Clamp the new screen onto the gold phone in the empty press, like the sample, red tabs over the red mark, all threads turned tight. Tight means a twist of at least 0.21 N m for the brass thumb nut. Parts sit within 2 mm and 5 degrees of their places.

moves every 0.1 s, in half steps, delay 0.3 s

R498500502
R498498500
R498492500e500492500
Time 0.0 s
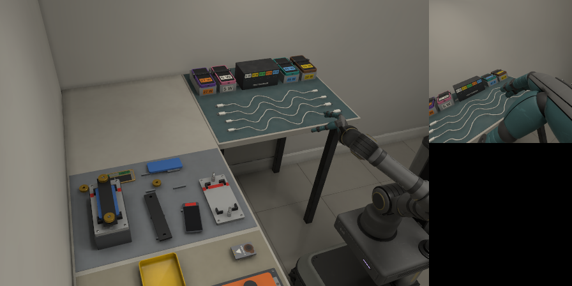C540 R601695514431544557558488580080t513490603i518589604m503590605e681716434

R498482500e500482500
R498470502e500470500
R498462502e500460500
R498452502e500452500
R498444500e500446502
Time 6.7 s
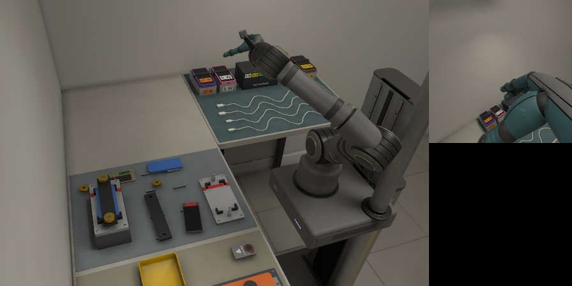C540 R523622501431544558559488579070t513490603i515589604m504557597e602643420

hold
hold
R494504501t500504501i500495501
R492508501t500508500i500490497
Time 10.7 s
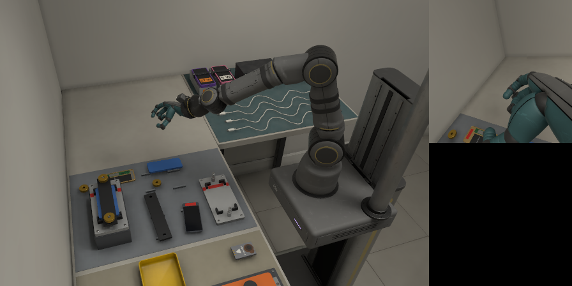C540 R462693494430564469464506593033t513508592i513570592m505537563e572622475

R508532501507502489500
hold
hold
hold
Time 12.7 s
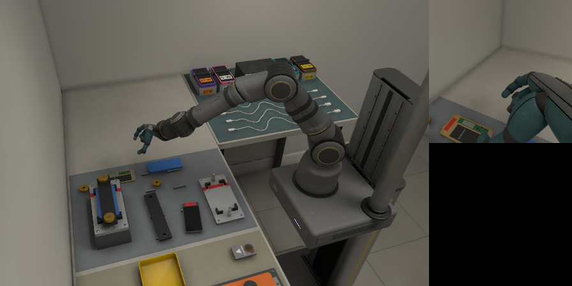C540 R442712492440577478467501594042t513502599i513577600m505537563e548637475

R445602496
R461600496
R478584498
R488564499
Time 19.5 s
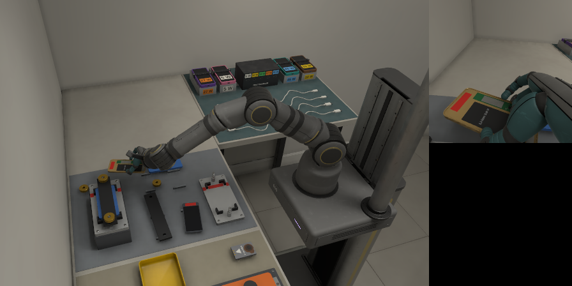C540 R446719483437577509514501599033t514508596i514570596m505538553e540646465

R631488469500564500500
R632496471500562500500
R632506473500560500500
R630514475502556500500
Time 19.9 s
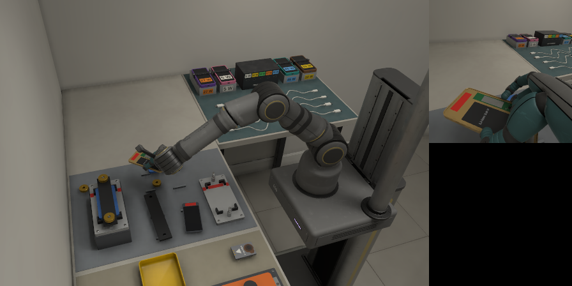C540 R464714479443577529547502588033t514508596i514570596m505538553e546640461

R630524475502552500500
R628532475500548500500
R624544477500546500500
R617556480500544500500
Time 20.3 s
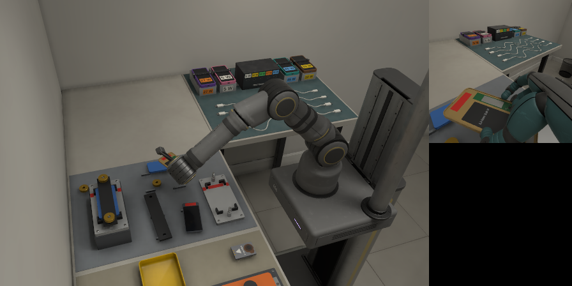C540 R487715474455576547574502567033t514508596i514570596m505538553e550636459

R599572484500540500500
R579582488500534500500
R554578493500526498500
R530566495500520498500
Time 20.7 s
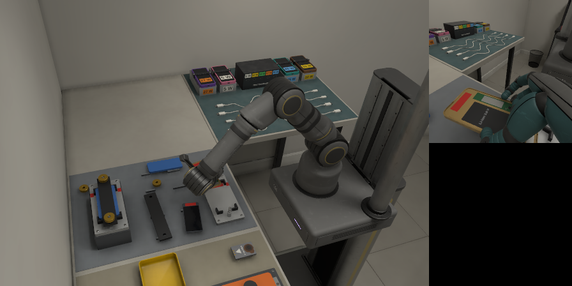C540 R509723471469576557589503546033t514508596i514570596m505538553e551636457

R512540499
R502520500
hold
hold
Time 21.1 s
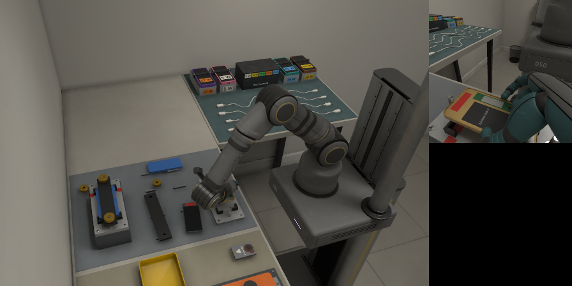C540 R518736469478576561595502532033t514508596i514570596m505538553e546641455

hold
R500506500498498500500
R500514500498496498500
R500522500
R500524500
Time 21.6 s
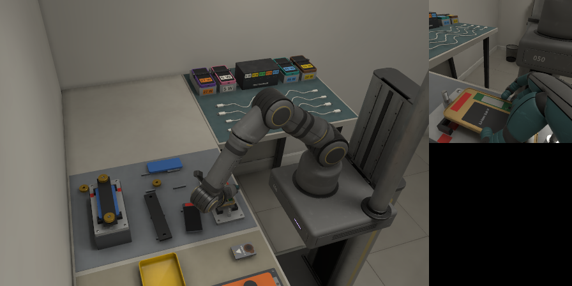C540 R518737469479576561595502531033t514508596i514570596m505538553e546642455

R500526500
R500522502
R500516502
hold
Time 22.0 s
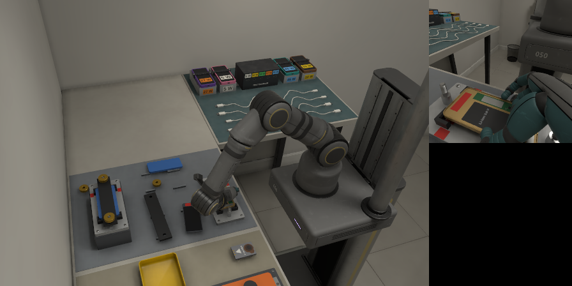C540 R518742469479577560595501532033t514508596i514570596m505538553e544644455

hold
Rt500511498i500490498
R500500500t500504500i500497500
R500498500t500500501i500501501
R498494500t500498502i500502502
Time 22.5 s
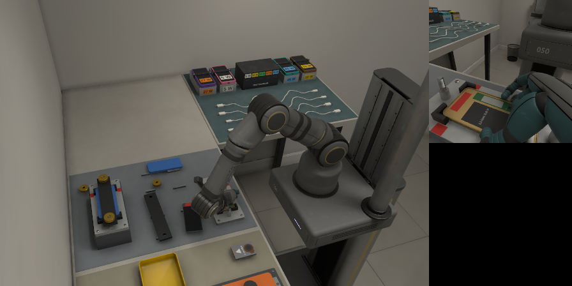C540 R518743469479577560595501532033t514508596i514570596m505538553e543645454

R496482500500498500500t499498502i500503503
R492470497500492500500t500498503i500502504
R479470490500476500500t500498502i500502503m500499502
R466480485500458500500t499499499i499500496m500499510
R460490482500442498500t499501496i499501498m500499509
R460494482500434498500t499505498i500496500m500500505
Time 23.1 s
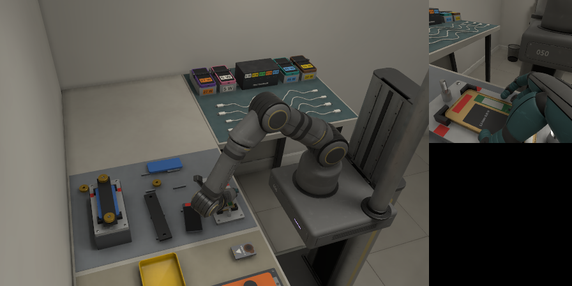C540 R517740469477577559594501534037t514506599i514573600m505538553e545643455

R464496482498430498500t499501496i499500498m500500502e528478483
R468496485498430500500t499504500i500494498m500500499
R473496487498430500500t500497498i500502497m500500501
R475496487500432498500t500501500i500499500
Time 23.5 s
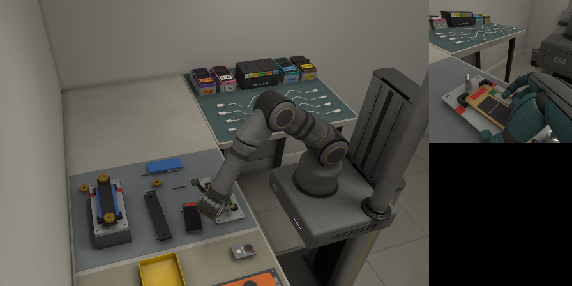C540 R510738465460577549577501563034t513508597i513572599m505537561e548640452

R475498489500432498500t501507498i501494499m500500498
R475498490500432498500t500501500i500499499m500500501
R477498490500430498500t500504500i500496499m500500499
R479498492500430498500t499495499i499506499m500500502
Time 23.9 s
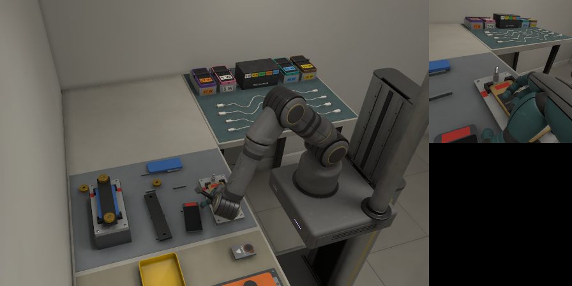C540 R505738462444578528545501589033t513508595i513570596m505537562e554636451

R481500490500430498500m500500501
R481500492500432500500
R479500490500432500500t500498499
R479500490500430498500
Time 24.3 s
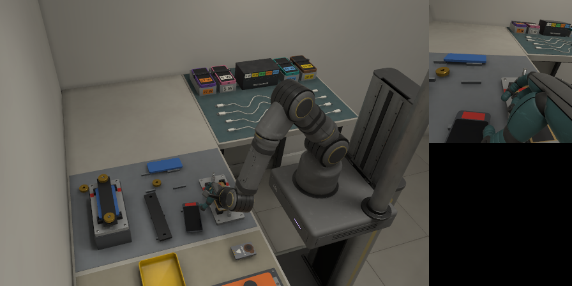C540 R501738459439579503505501600030t513510594i513569595m505537562e558632453

R481500490502430498500
R483500490502430498500
R483500490502430500500
R483500488500430498500
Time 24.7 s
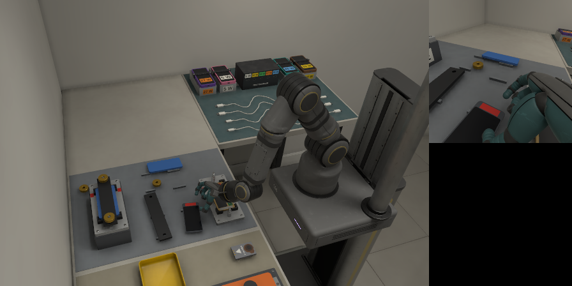C540 R497738457443579478465501594035t512507593i512572595m505536562e561629457

R483502488500430500500
R485502487502430500500
R487504487502428500500
R486504485502428500500
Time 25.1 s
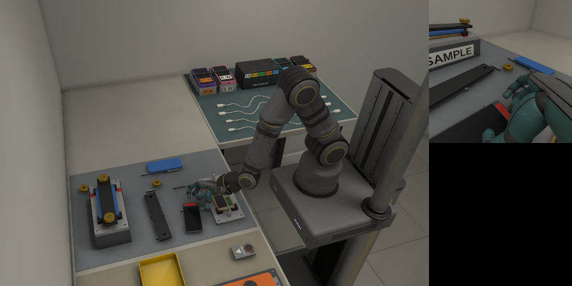C540 R495738454457580458430500572035t512507593i512572595m505536562e560628464

R488506485502428500500
R492506485502430500500
R495508486500432500500
R497508490500436500500
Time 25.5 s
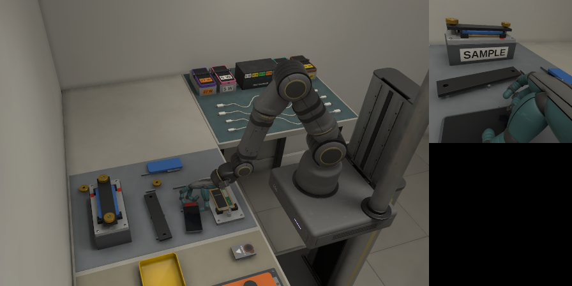C540 R493739451481581445405500533035t512507593i512572595m505536562e556630472

R497510494500446500500
R498508496502458500500
hold
R500502498500488500500
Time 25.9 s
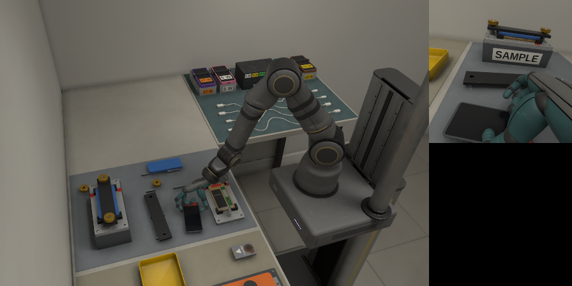C540 R493740449500581442400500499035t512507593i512572595m505536562e552634480

R500500500
hold
hold
R504508496
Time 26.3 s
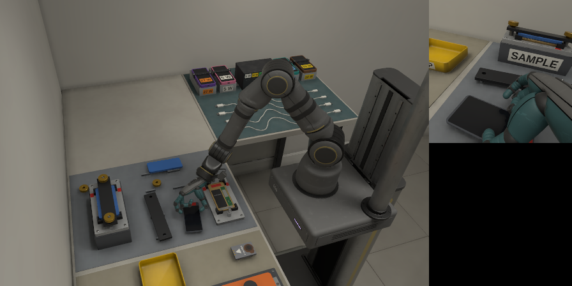C540 R494741449509582443401500485035t512507593i512572595m505536562e551635482

R507518491
R507526491
R503526494
R500518498502500500500
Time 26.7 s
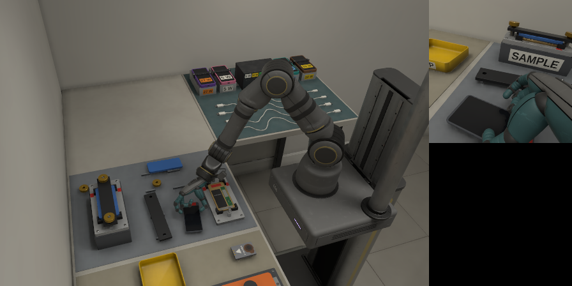C540 R494742449509581443401500484035t512507593i512572595m505536562e550636482

hold
hold
Rt501500500
Rt500502499i500497497
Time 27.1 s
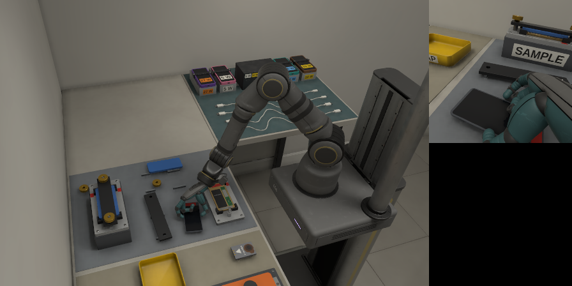C540 R495746448509582443401500484035t512507593i512572595m505536562e548638482

Rt501506497i501495497
R500502500
Rt499502500i500498501
Rt499503500i500495500m500500498
Rt499504500i501492499m500500497
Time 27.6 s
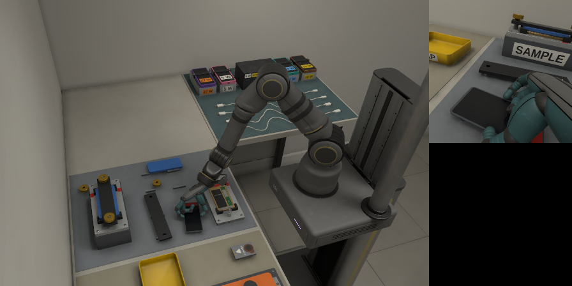C540 R495746448509582443401500484031t514510592i513571592m505536562e548638482

Rt500507498i501492497
Rt500508498i501491497m500500497
Rt500509498m500500497
R500496500i501489498
R500488500t499509498m500500497
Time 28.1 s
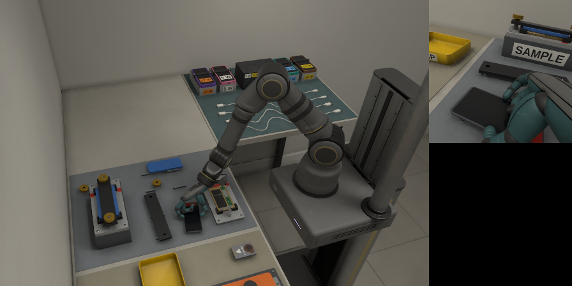C540 R495746448509582443401500484031t514510592i513571592m505537559e548638482

R500478500t499510497i501488497
R500468500
R500466500t500511497i502486496m500501498
R498468500
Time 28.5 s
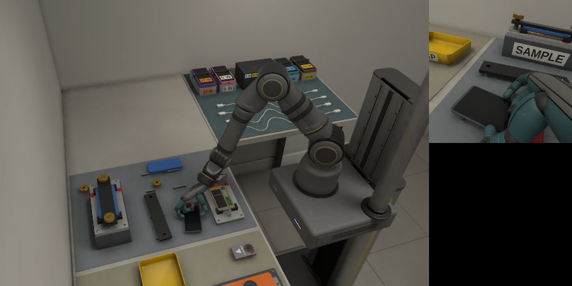C540 R495745448509582443401500484030t514510592i513571592m505537556e549637482

R500478500
hold
hold
hold
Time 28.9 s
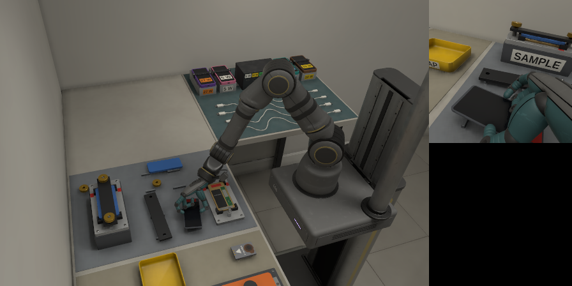C540 R495740448509582443401500484031t514511592i513571592m505538554e553633481

R505482508500496500500
R514464515500494500500
R534450535500490500500
R556452553500488500500
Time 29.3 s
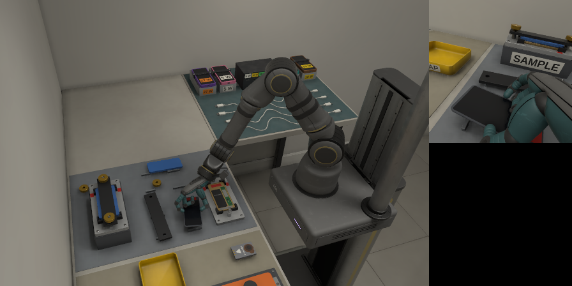C540 R495738448509582443401500484031t514511592i513571592m505538554e553633481

R578468573502484500500
R587488582502482500500
R584514578502482500500
R573532569500484500500
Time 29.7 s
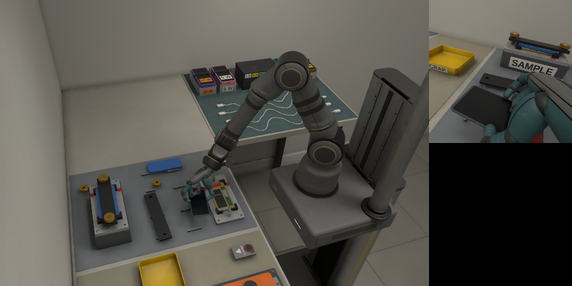C540 R503731456513582444403500478031t514511592i513571592m505538554e562627481

R553544547500488500500
R531544529500492500500
R513530513502494500500
hold
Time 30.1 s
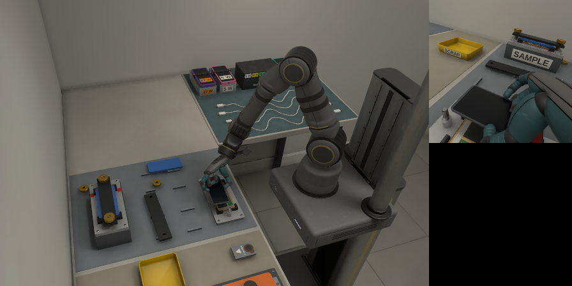C540 R516734468517583446405499469031t514511592i513571592m505538554e563628486

R500504502
hold
hold
R498506500
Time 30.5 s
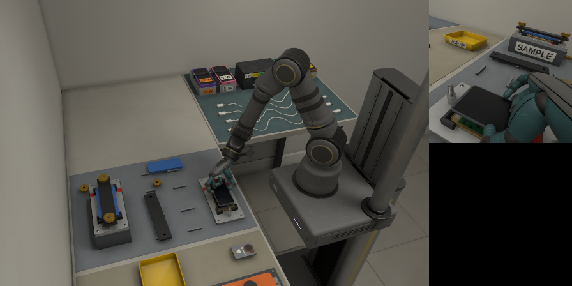C540 R518738469519583447406499466031t514511592i513571592m505538554e561630488

R500514500t498511497m500500499
R500520500
R500522502
R498520502
R498518500
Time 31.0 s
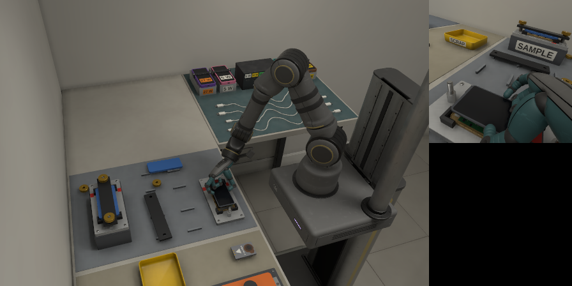C540 R518741469519583447406500466031t513511592i513571592m505538553e559631489

R498512500
hold
R500504500
hold
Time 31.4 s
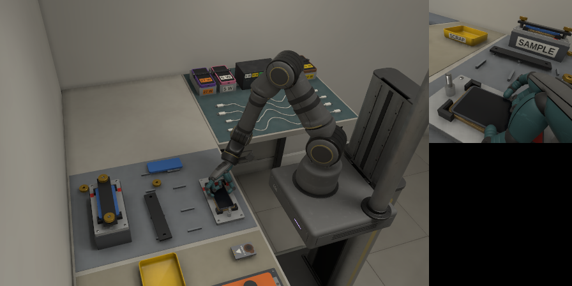C540 R518743470519583447406500466031t513511592i513571592m505538553e557633491

hold
R500500498
R500498498500502500500
hold
R502498498
R502500498498502500500
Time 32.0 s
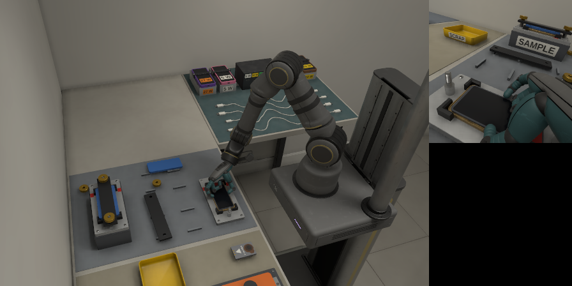C540 R518743470519583448406500466031t514511592i513571592m505538553e557633491

hold
R500502500
hold
hold
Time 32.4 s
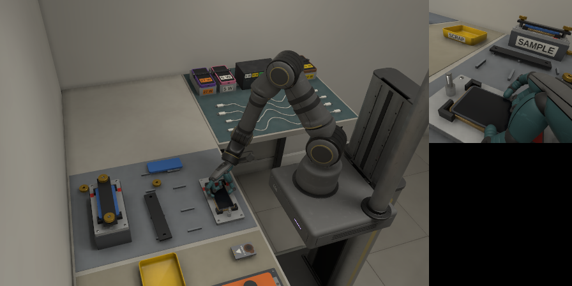C540 R518743469518583447405500467030t513511592i513571592m505538553e557633491

Rt500509498i501489498
Rt500503499i500496499
Rt500499500i500500501
Ri500502502
Rt499498501i500503503
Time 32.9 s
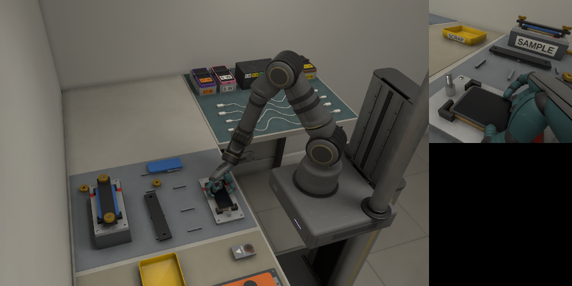C540 R518743469518583447405500468031t514511592i513571592m505538553e557633491

Rt500496502i500504504
Rt500495503i500505505
Rt499496503i500506505
Rt499498501i500507504
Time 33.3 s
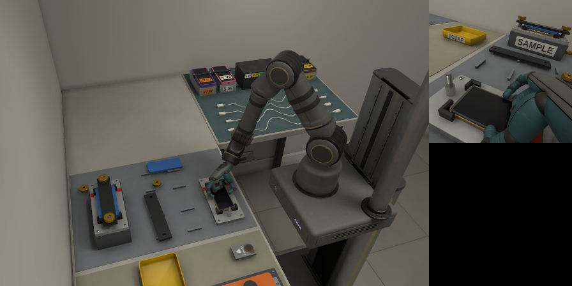C540 R519743470518583447405499468033t513509592i514572594m505538553e557633491

Ri500508503
Ri499509502
R497506494i499510501
R497502494
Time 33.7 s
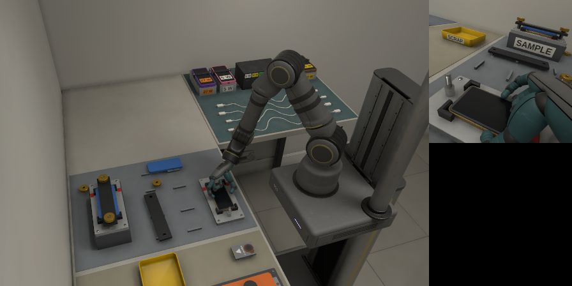C540 R519743470517583446405498468037t513505595i514572598m505538553e557633491

R495490494502500496500i498511500
R492476499502504496500i498512500
R475472513500520496500t500499501i499507499m500500501
R459474532500538496500t500497504i500498501m500499504
R440482546498552496500i500494501m500498506
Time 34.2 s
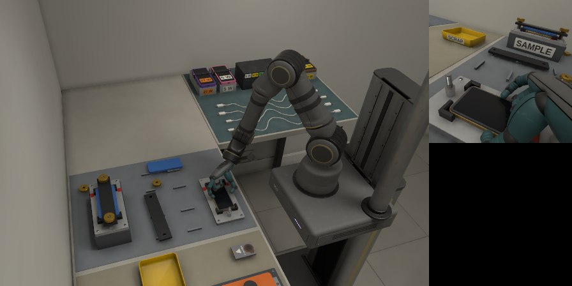C540 R518742470517583446405499468040t513505594i513579599m505538553e559632490

R431488553498560496500m500499506
R427490556498564496500t500499501m500500505
R425492558498566496500
R425494556498566498500i500499500m500501502
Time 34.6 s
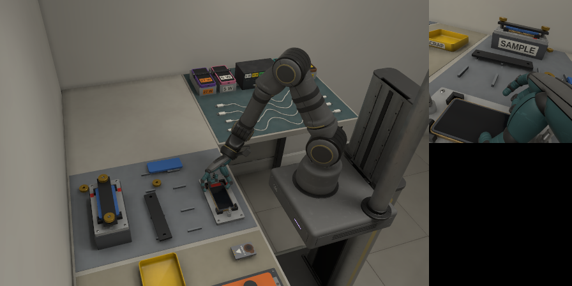C540 R511738475507582443401501489042t513503598i513579599m505536558e561630489

R425496556498566498500
R425498556498566498500m500500501
R425500556498566498500
R425500554498566498500
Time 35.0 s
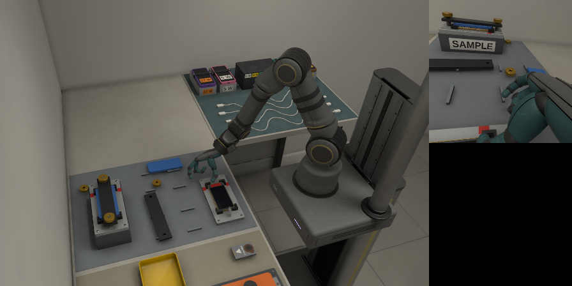C540 R497736485487581443404504528042t513502599i513577600m505537562e560630488

R425502554498566498500
R425504554498566498500
R427508554498564498500
R431510549498562500500
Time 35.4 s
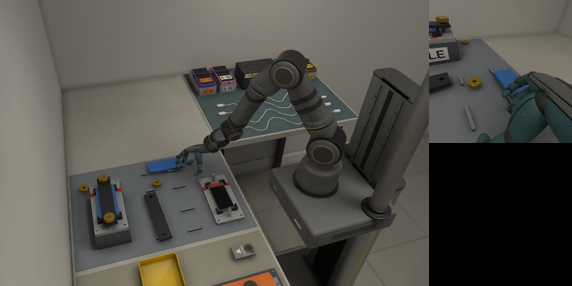C540 R484736495467580451422506562042t513502599i513577600m505537562e557631485

R436510545498556500500
R447512534498546500500
R460512524500536500500
R477510514500522502500
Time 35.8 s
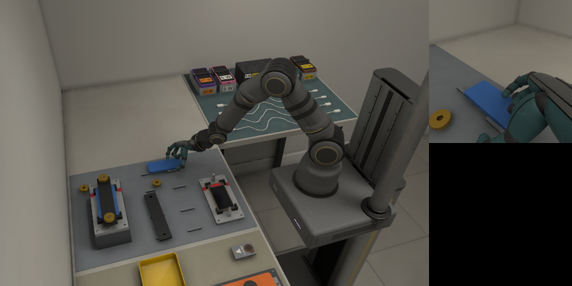C540 R471738504452580465450508586042t513502599i513577600m505536562e549637477

hold
hold
hold
hold
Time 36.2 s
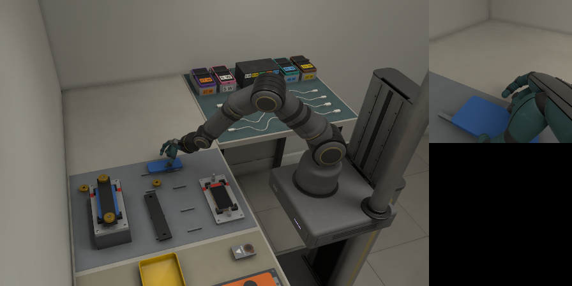C540 R465740509445579474469509595042t513502599i513577600m505536562e544641470

R500512498
R502524496502500498500
R502534496
R502534496
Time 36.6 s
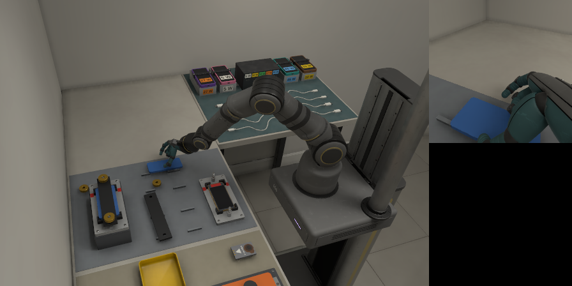C540 R465741508445579475469509595042t513502599i513577600m505536562e543642470

R500524498
hold
R500502500
hold
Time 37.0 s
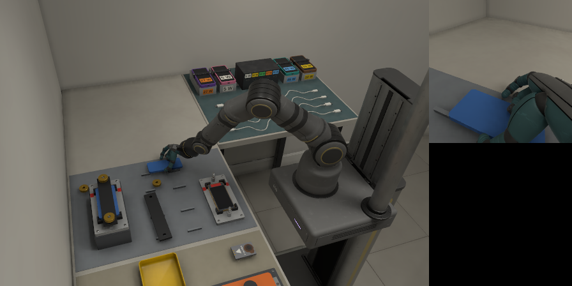C540 R465746508445580475469508595042t513502599i513577600m505536562e541645469

Rt500505494i500495494
R500502500
Rt500505494i500496494
Rt500502503i500498502
Rt500507504i500492503m500500498
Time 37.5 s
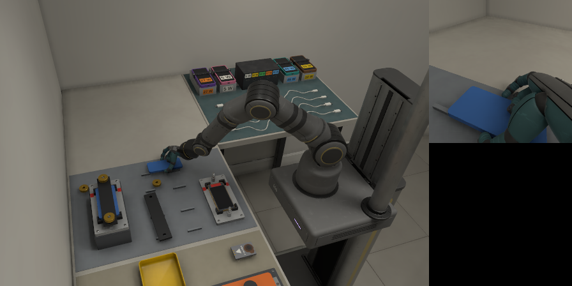C540 R465746508445580475469508595036t513506595i513573595m505536562e541645469

Rt501513503i501486502m500500497
Rt501515500i502485499
Rt501514497i502485496m500500497
Rm500500497
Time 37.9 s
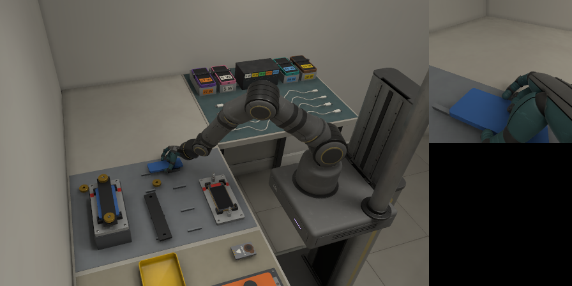C540 R465746508445580475469508595033t513508597i513571597m505537561e541645469

R500506498
R500502498t500514498m500500497
R500496498
R500486500
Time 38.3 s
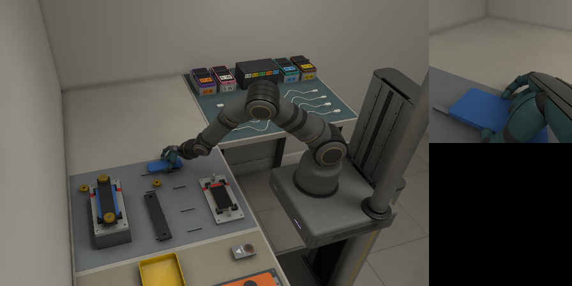C540 R465746508445580476469508595033t514508596i514571596m505537557e541645469

R498476500m500500498
R498466500
R500466500
R500472500t500514499m500501499
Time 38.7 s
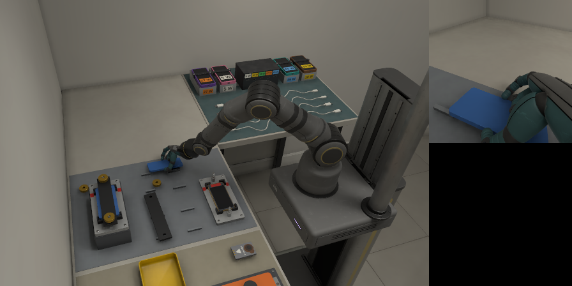C540 R465744508445580475469508595033t513508596i513571596m505537555e542644469

R500482500
hold
R500498500
hold
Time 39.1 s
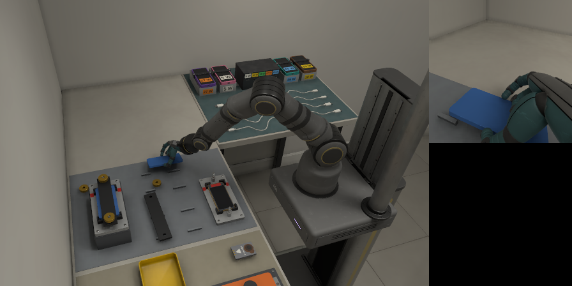C540 R465739508445580475469508595033t513508596i513571596m505537553e544641469

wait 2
R500486500500488500500
R502470500502476502500
R510450497504460502500
R521440488506450503500
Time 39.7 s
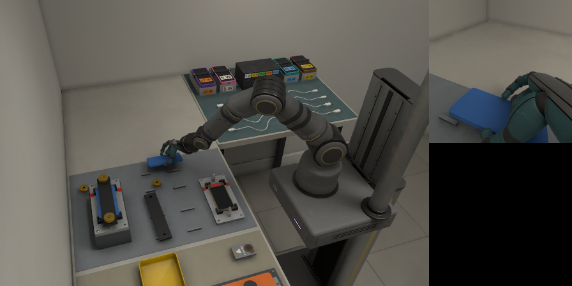C540 R465738507446580474466508594034t513508596i513571596m505538553e544641469

R534436476507442505500
R547440467507436505500
R558448458507434507500e585464568
R565456451507432507500
